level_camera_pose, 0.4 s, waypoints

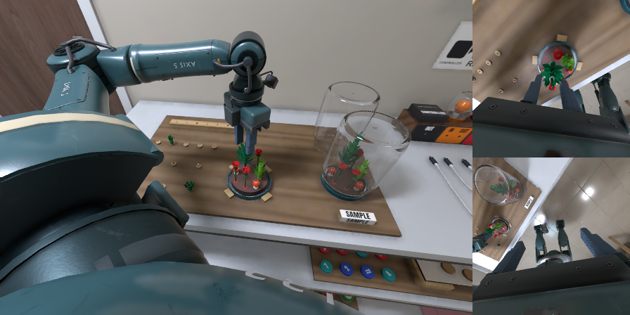R 334 22 116, 0 100 0, 68 0 -73, 110. L 21 328 386, 0 100 0, 54 0 -84, 36. Base. Head 47 44. Camera 1296, 0 70 72, 100 0 0
R583506279500600500568500427110 L505582347500600500554500416036 B500500500 E500500

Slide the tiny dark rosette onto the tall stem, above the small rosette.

L505582346500600500554500416049
